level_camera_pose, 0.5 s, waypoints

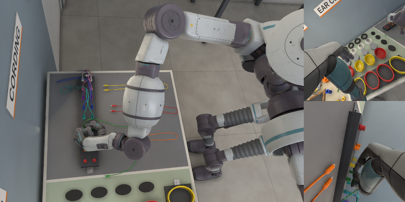R -79 1026 400, -50 38 78, -85 -2 -53, 0, tips 22 48 133, 27 68 136, 9 55 79. L 378 815 -38, 0 100 0, 99 0 11, 119, tips 21 14 152, 30 -130 154, 6 -130 154. Base. Camera 1068, 17 87 46, 98 -19 0
R480757350450538578415498447000t500500500i500500500m500500500 L594704240500600500599500511119t500500500i500500500m500500500 B500500500

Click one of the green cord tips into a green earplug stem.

R480759350451538578415500447000t507525483i507474480m500500501
